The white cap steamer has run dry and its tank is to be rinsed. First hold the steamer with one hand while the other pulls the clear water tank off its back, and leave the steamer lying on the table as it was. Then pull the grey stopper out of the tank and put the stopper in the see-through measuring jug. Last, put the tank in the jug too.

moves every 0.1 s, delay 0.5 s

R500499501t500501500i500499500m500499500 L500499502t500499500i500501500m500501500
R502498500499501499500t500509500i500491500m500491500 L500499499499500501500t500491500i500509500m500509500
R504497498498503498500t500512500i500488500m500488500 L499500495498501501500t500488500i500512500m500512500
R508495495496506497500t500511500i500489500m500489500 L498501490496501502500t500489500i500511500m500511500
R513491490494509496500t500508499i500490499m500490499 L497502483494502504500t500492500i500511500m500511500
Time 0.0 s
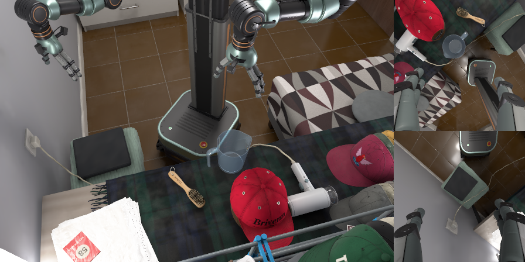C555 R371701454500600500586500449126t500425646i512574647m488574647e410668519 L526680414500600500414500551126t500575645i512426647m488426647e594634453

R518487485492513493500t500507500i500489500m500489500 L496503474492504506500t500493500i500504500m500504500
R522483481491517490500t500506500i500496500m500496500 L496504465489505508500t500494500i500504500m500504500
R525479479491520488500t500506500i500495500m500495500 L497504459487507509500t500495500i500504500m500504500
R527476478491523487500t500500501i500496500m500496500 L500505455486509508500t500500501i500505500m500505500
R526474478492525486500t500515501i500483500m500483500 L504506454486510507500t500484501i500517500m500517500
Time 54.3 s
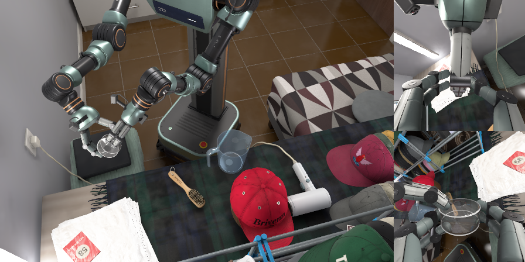C555 R423715380557568453418550473060t500462645i512538646m488539646e414689482 L428711383438568462507554584032t500524644i512475645m488475646e495722458

Lt500465479i500529487m500529487
Lt500465480i500530487m500530487
Lt500466481
hold
hold
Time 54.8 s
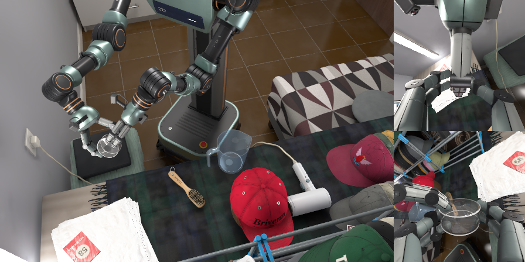C555 R423715380557568453418550473060t500462645i512538646m488539646e414689482 L428711383438568462507554584025t500520644i512478646m488478646e495722458

Rt500523495i500481496m500481496 Lt500467482i500529488m500529488
Rt500499500i500499500m500499500
Rt500499500i500501500m500501500
Rt500498500i500503500m500503500
Rt500498500i500504500m500504500
Rt500493500i500508500m500508500
Rt500490500i500508500 Lt500468483i500528488m500528488
Rt500493500
Lt500469483
Ri500501500
R499497503m500501500
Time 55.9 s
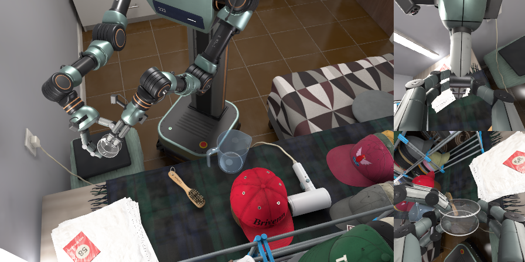C555 R423715380557568453418550473067t500458645i512541646m488542646e414689482 L428711383438568462507554584024t500520644i512478646m488478646e495722459

R497494505
R492489509
R487483514
R483479517 L503499502
R483478517 L508499502501499499500
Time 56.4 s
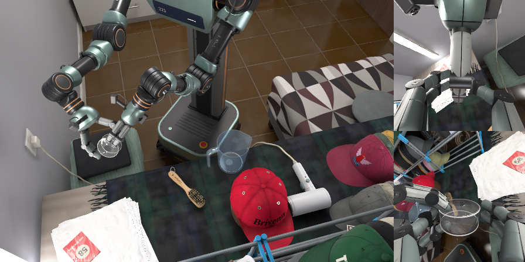C555 R423715380557568453418550473082t500450645i512549647m488548646e414689482 L428711383438568462507554584024t500520644i512478646m488478646e495722458

R486481514 L516500501503498499500
R490486510 L526501500505497500500
R496491506 L537501499507496500500
R499496503 L546500499508494499500
L552498499509492499500
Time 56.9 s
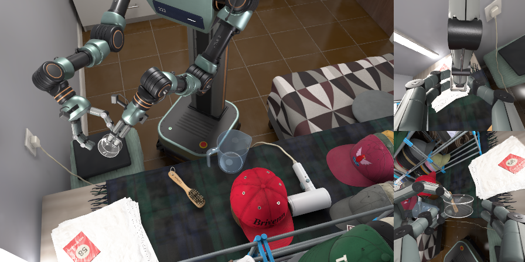C555 R417708385557568453418550473082t500450645i512549647m488549647e412692484 L429711383438569462507553584024t500520644i512478646m488478646e495722458

L553496499508492499500
L554496499508491498500
L553497500508490498500
L552498502508490497500
L552500504508490495500
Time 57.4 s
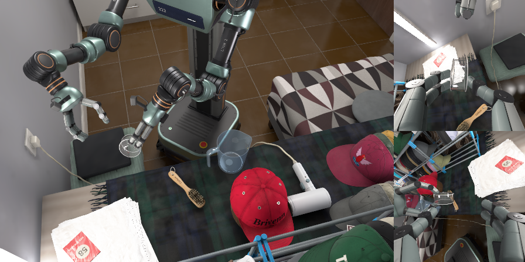C555 R413703389557568453418550473082t500450645i512549647m488549647e408692485 L448711383442573465500543590024t500520644i512478646m488478646e508725452

L552504506509490493500
L551506508510491491500
L550508511511492490500
L549509513512493489500
L547509515512494488500
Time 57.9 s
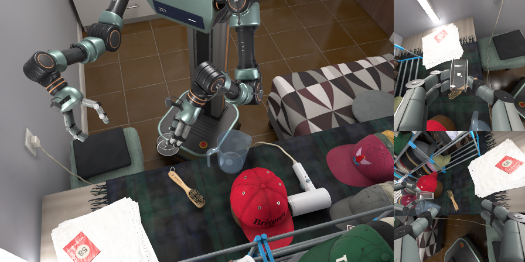C555 R413703389557568453418550473082t500450645i512549647m488549647e408692485 L477711384451581467484529594024t500520644i512478646m488478646e541722442

L545508516512494487500
R500499502 L540506516510495488500
L533504514509497490500
L525503512507498492500
L516501508505498495500
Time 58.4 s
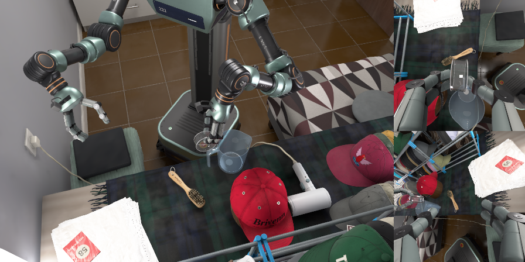C555 R413703388557568453418550473082t500450645i512549647m488549647e408691485 L505715390471593479473513595024t500520644i512478646m488478646e573707441

L508500505502499497500
L503499503
L501498502500500499500
Lt500469485
L500499502
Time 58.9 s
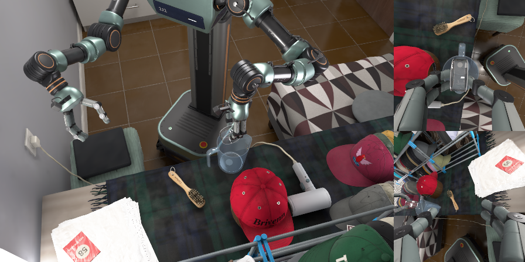C555 R413703389557568453418550473082t500450645i512549647m488549647e408692485 L524719398490599495467502594024t500520644i512478646m488478646e590691444

hold
hold
R499499502
Lt500471486i500527489m500527489
hold
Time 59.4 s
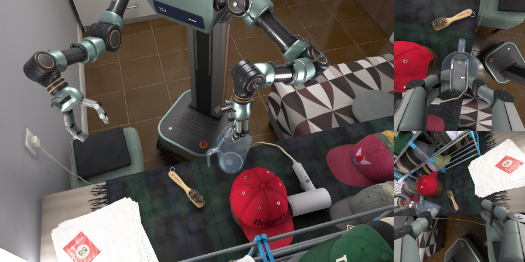C555 R413703389557568453418550473082t500450645i512549647m488549647e408692485 L525719398492600495467502594024t500520644i512478646m488478646e589691444

hold
L500503501t500472486i500525489m500525489
L500510502
L501519502t500472487i500525490m500525490
R500498502 L501526502
L500531502500500501500
L500533502
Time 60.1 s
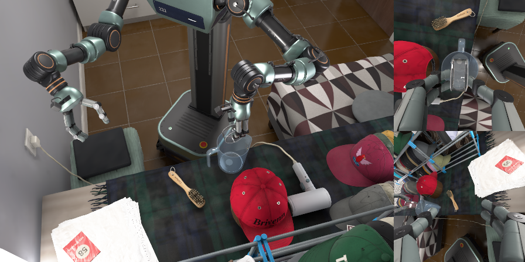C555 R413703389557568453418550473082t500450645i512549647m488549647e408691485 L525719398492600495467502594024t500520644i512479646m488478646e589691444

L500530502
L500526501
L500520501
L500515502
L500510502
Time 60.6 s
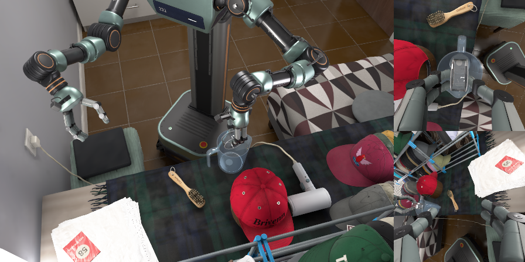C555 R413703389557568453418550473082t500450645i512549647m488549647e408691485 L525733398491600496467501594024t500520644i512479646m488478646e591696449

L500505501
L501501501
hold
L500499502
hold
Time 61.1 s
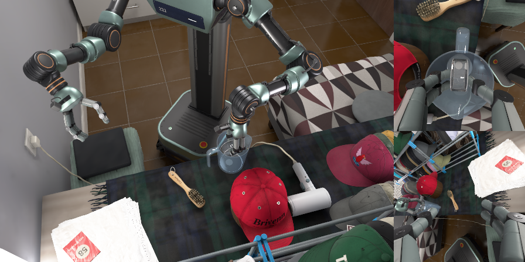C555 R413703389557568453418550473082t500450645i512549647m488549647e408691485 L525746398491600496467501594024t500520644i512479646m488478646e589703452

Lt500479491i500519493m500519493
Lt500493498i500507498m500507498
Lt500501500i500499500m500499500
Lt500502500i500498500m500498500
Lt500502500i500497500m500497500
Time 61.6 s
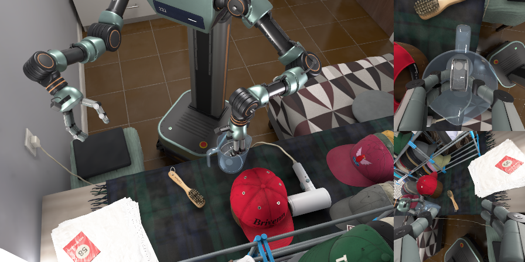C555 R413703389557568453418550473082t500450645i512549647m488549647e408691485 L525747398491600496467501594024t500520644i512479646m488478646e589704453

Lt500502500i500497500m500497500
Li500498500
Lt500502500
Lt500503500i500499500
hold
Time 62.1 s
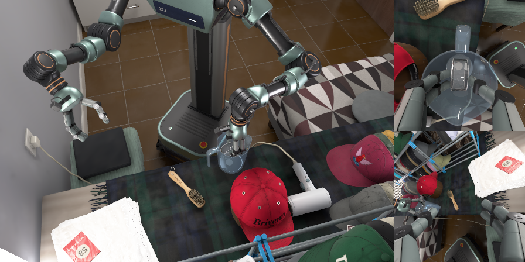C555 R413703389557568453418550473082t500450645i512549647m488549647e408691485 L525747398491600496467501594030t500523645i512476646m488476646e588704453

L500497501m500499500
L500493501
L500487502
L500477502t500501500
L500468501t500505500i500495500m500495500
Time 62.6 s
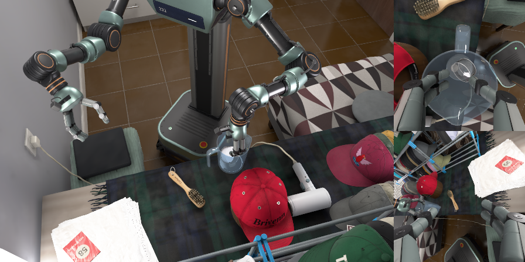C555 R413703389557568453418550473082t500450645i512549647m488549647e408691485 L525747398491600496467501594035t500526645i512474646m488474646e588704453

L497466499499500502500t500514500i500486500m500487500
L492469497497499504500t500516500i500484500m500485500
L483475494495499508500
L476483491493500511500t500506500
L471488489491500513500
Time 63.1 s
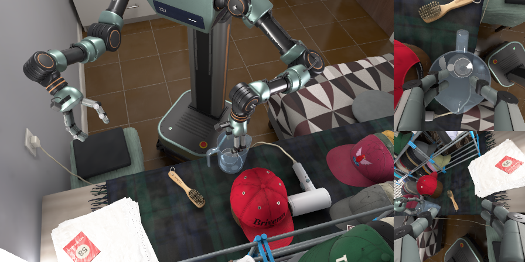C555 R413703389557568453418550473082t500450645i512549647m488549647e408691485 L525738398491600495467501594039t500529645i512473646m488472646e590698449

L469490487490500515500
L471489487491500515500
L474488489493500514500
L482489493495500511500
L492492497498501507500
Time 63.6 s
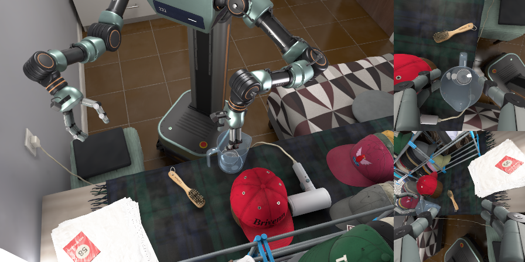C555 R413703389557568453418550473082t500450645i512549647m488549647e408691485 L514726393476596484465506594069t500544645i512458646m488458646e589695446

R500499502 L499495501501501503500
L503497503502501500500
L503498503
L502499503501500499500
hold
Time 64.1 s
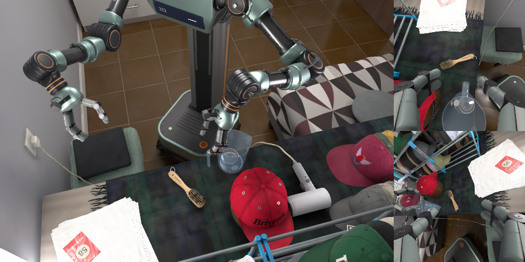C555 R413703389557568453418550473082t500450645i512549647m488549647e408691485 L503721387457586474464510593069t500544645i512457646m488458646e588697447

hold
L500498501
hold
hold
hold
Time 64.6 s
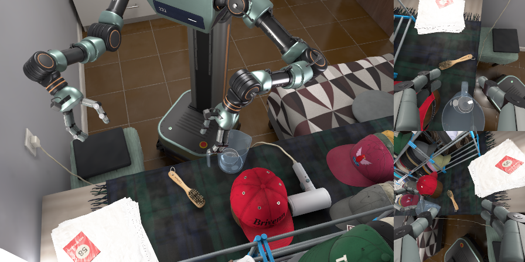C555 R413703389557568453418550473082t500450645i512549647m488549647e408692485 L503720387456587477465507593069t500544645i512457646m488458646e589695446

hold
hold
hold
hold
hold
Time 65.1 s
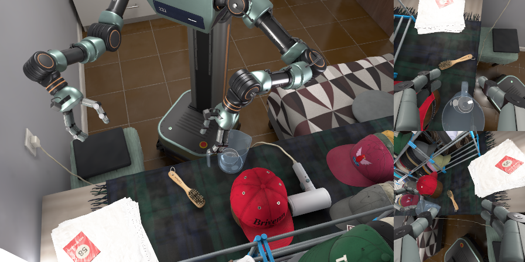C555 R413703389557568453418550473082t500450645i512549647m488549647e408692485 L503720387456587477465507593069t500544645i512457646m488458646e589695446

hold
hold
hold
hold
hold
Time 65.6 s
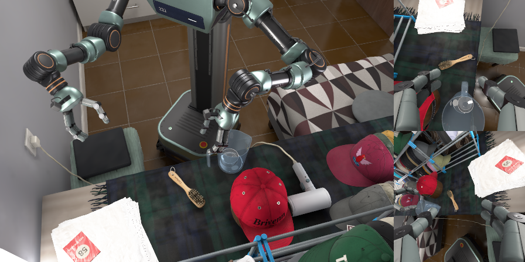C555 R413703389557568453418550473082t500450645i512549647m488549647e408692485 L503720387456587477465507593069t500544645i512457646m488458646e589695446

done
